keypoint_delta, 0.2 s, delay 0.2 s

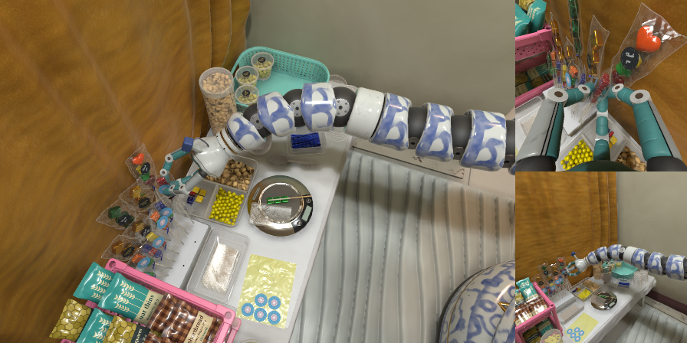R -214 726 339, -82 42 -38, -21 40 89, 9, tips 0 -17 147, 8 6 143, -7 7 143. Camera 1185, -3 89 45, 100 3 0

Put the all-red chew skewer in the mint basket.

R494485482494527544505518530t500520489i500489497m499487497
